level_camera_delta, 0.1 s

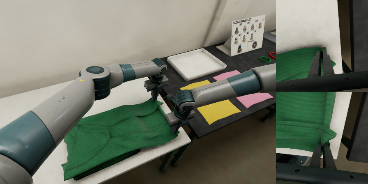R 196 684 335, 2 100 0, 93 -2 37, 7. L 105 685 554, 2 100 2, 92 -2 38, 8. Base. Head 0 48. Camera 736, 0 75 67, 100 0 0

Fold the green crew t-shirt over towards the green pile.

R490460495501500497498 L490458495500500497499 B500500500
